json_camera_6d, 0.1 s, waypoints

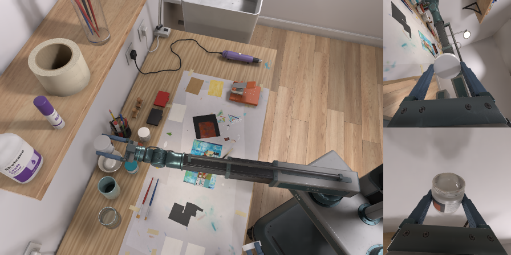R -363 68 1146, -95 -26 -18, -14 87 -48, 66. L 220 434 1023, -26 -85 46, 26 -52 -81, 66. Camera 1252, 1 -48 -88
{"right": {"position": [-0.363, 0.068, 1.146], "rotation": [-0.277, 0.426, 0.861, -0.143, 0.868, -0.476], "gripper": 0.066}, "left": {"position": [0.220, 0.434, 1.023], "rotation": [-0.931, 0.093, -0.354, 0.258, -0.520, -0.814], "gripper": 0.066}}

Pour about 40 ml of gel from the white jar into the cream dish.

{"right": {"position": [-0.362, 0.069, 1.146], "rotation": [-0.276, 0.419, 0.865, -0.148, 0.871, -0.469], "gripper": 0.056}, "left": {"position": [0.220, 0.434, 1.024], "rotation": [-0.931, 0.093, -0.354, 0.258, -0.521, -0.814], "gripper": 0.056}}
